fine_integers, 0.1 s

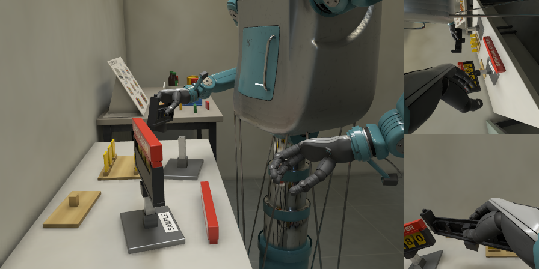R 334 -233 987, 48 77 -43, 87 -46 16, 12, tips 14 33 125, 20 60 125, 4 60 125. L 236 342 944, 82 4 -58, -17 97 -17, 33, tips 15 -23 124, 21 -71 125, 4 -71 125. Base. Camera 610 893 1216, -33 -91 -26, -94 35 -1
33392,-23262,98688,-19421,-13052,-13562,1201,1429,3323,12474,2005,6019,12507,351,6029,12549,23627,34216,94359,-2842,21680,-926,3339,1530,-2276,12433,2074,-7099,12519,377,-7132,12541,0,0,0

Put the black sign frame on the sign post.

28611,-25366,97953,-20148,-12745,-11972,0,1594,5426,11767,1986,4783,12041,406,5291,12251,23645,34208,94360,-2843,21686,-920,3368,1553,-2294,12432,2071,-7081,12518,382,-7151,12535,-6,-25,-1
